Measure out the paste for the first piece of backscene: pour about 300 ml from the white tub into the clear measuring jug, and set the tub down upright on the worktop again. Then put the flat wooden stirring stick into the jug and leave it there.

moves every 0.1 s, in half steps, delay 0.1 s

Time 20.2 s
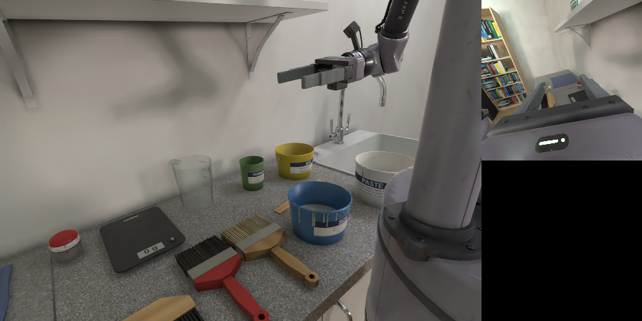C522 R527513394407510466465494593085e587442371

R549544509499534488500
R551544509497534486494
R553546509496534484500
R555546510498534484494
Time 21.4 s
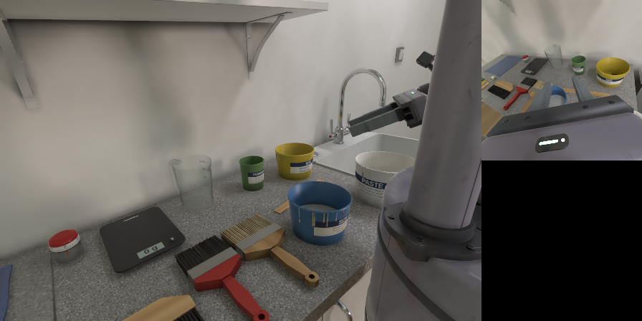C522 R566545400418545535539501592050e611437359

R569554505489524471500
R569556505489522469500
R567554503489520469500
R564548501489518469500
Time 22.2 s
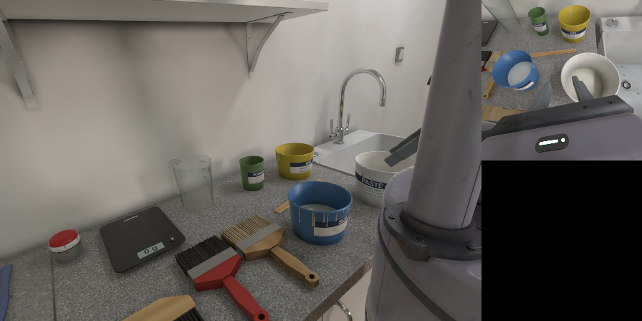C522 R592566400453576544562494578050e614436356

R510506501
hold
R500500500500500498500
R500500502
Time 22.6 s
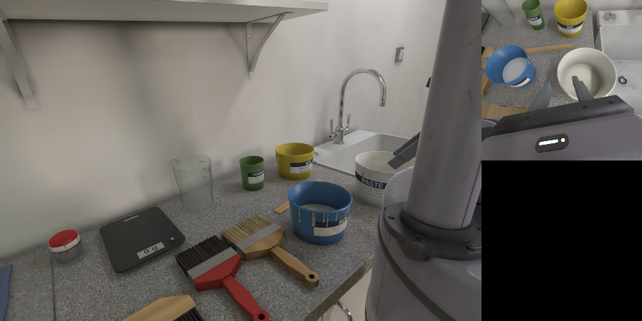C522 R594567400456579543563493577050e614436356

R500500502
R498504502
R496508502
R493516507
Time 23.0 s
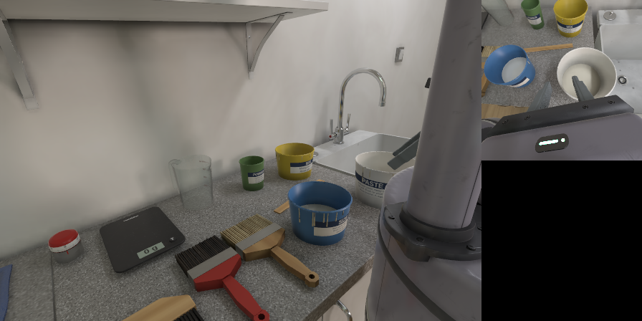C522 R594568401456579543563492577050e614436356

R489526511
R486536516
R482542518502500500494
R482544518
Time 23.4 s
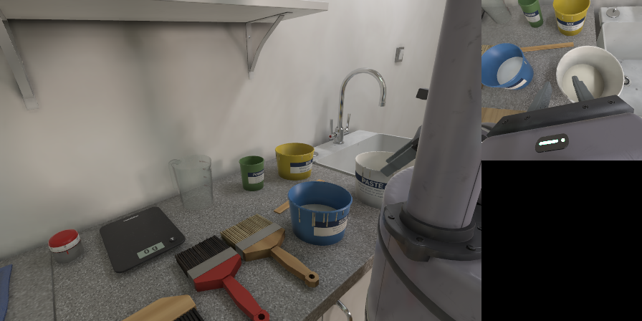C522 R591575403456579543563493577050e614441362

R482544516500500500488
R484542516
R485538514500502500494
R489528511
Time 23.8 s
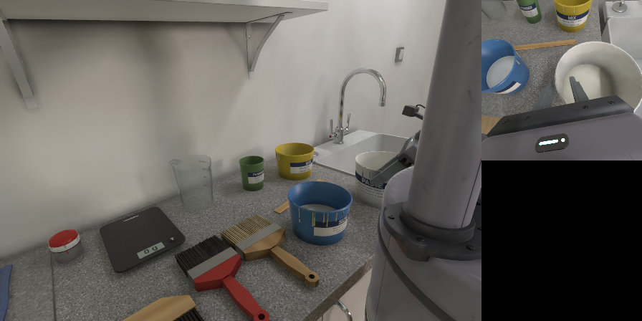C522 R587584407456579543563493578032e614450371

R493518507
R496508504
hold
hold
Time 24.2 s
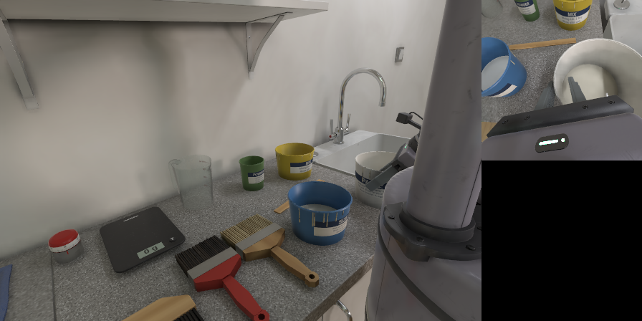C522 R585588408456579544563493577032e614454375

R500500500500500500468
hold
hold
hold
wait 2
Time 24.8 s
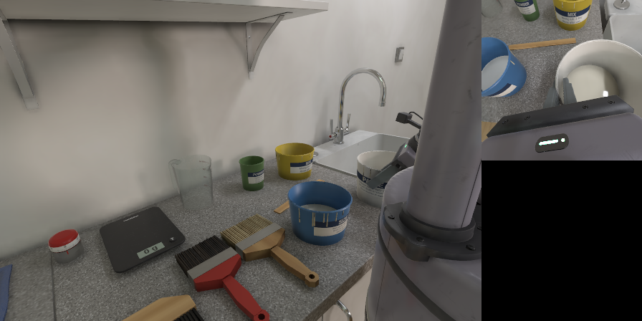C522 R585588409456579543563492577010e613454375

hold
R500500498502500502500
hold
hold
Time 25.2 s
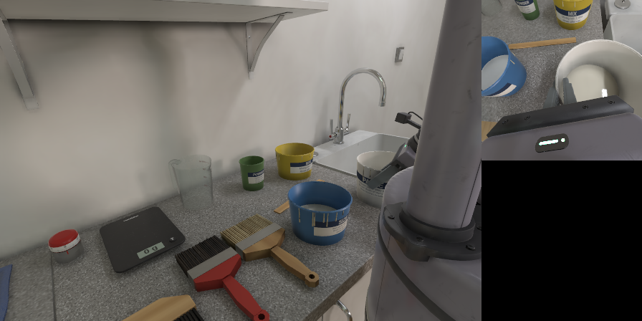C522 R585588408457579543563492577010e613454375

hold
R500494502
R500486502
R502466504
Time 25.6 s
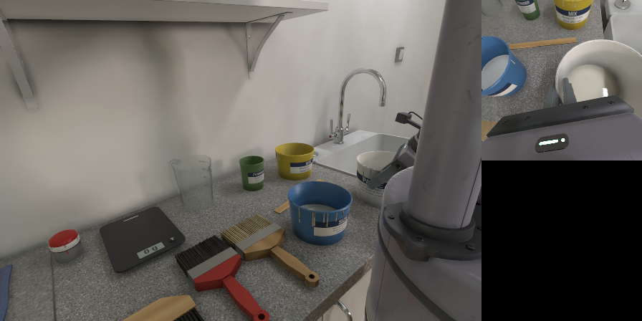C522 R585588408456579543563493577010e613454375

R503444508
R501420512
R501402514
R503404512
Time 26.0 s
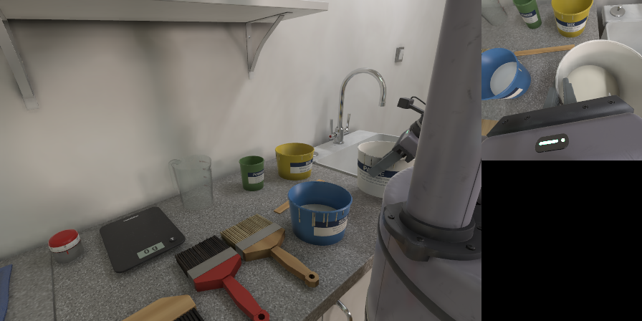C522 R585577410456579543563494577010e610444368

R503418510
R503442510
R503464508
R502480504
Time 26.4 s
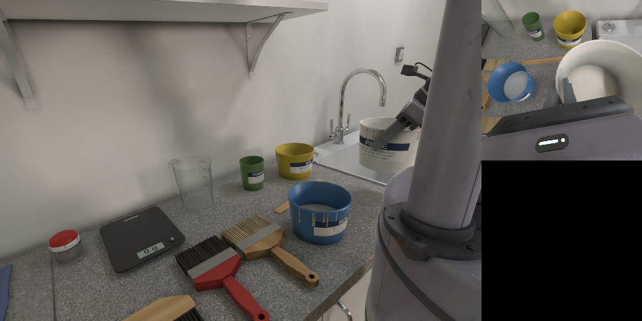C522 R586560411456579543563494577010e604432355

hold
hold
R502496500502500498500
R502496500
